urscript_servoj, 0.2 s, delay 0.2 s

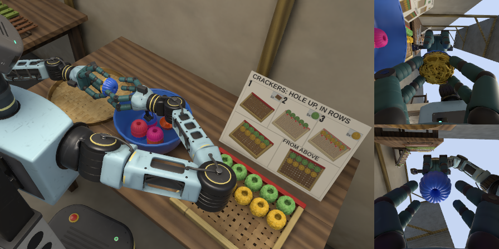R joints 63 83 -76 131 -10 39 -5, 365 -83 236, 6 99 -9, -100 6 0, 57, tips 19 -36 131, 19 36 131, -19 36 131, -19 -36 131. L joints 48 54 -65 121 -21 32 -93, 371 -31 231, -6 -99 8, 1 8 100, 38, tips 19 26 130, 19 -28 130, -19 -27 131, -19 27 131. Torso joints 596. Base. Camera -223 -549 908, 62 22 -75, 40 -91 6
servoj([1.0955, 1.4508, -1.3204, 2.2779, -0.1725, 0.6731, -0.0936]) # right
rq_move(126) # right
set_thumb([0.019, -0.036, 0.131]) # right
set_index([0.019, 0.036, 0.131]) # right
set_middle([-0.019, 0.036, 0.131]) # right
set_ring([-0.019, -0.036, 0.131]) # right
servoj([0.8387, 0.9457, -1.1409, 2.1149, -0.3594, 0.5628, -1.6199]) # left
rq_move(168) # left
set_thumb([0.019, 0.026, 0.130]) # left
set_index([0.019, -0.028, 0.130]) # left
set_middle([-0.019, -0.027, 0.131]) # left
set_ring([-0.019, 0.027, 0.131]) # left
set_torso([0.596])
set_base([0.000, 0.000, 0.0000])

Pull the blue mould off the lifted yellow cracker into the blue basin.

servoj([1.1320, 1.3882, -1.3607, 2.2836, -0.2013, 0.6050, -0.0677]) # right
rq_move(148) # right
set_thumb([0.018, -0.031, 0.131]) # right
set_index([0.019, 0.031, 0.131]) # right
set_middle([-0.019, 0.031, 0.131]) # right
set_ring([-0.019, -0.031, 0.131]) # right
servoj([0.8341, 0.9461, -1.1384, 2.1156, -0.3584, 0.5626, -1.6243]) # left
rq_move(203) # left
set_thumb([0.019, 0.019, 0.129]) # left
set_index([0.019, -0.016, 0.127]) # left
set_middle([-0.019, -0.014, 0.128]) # left
set_ring([-0.019, 0.015, 0.128]) # left
set_base([0.000, 0.000, 0.0001])
